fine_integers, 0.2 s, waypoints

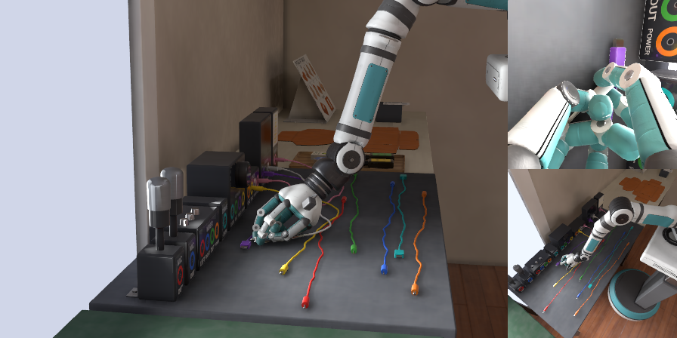R 645 384 3, 64 34 -69, 63 -74 22, 18, tips 0 14 124, 16 -6 146, 10 15 147, 15 -11 103, 23 8 80. Base. Camera 360 1984 519, 19 -96 -21, -98 -19 0
64464,38389,285,-26062,-10940,-11997,1783,0,1372,12440,1619,-583,14599,1032,1540,14685,1507,-1071,10272,2261,826,7961,0,0,0

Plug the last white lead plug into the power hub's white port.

63971,38184,1913,-26217,-10902,-11901,2548,0,2764,10038,787,1212,13981,1201,-646,13689,1273,-1698,9381,1944,582,9308,2,-1,-1
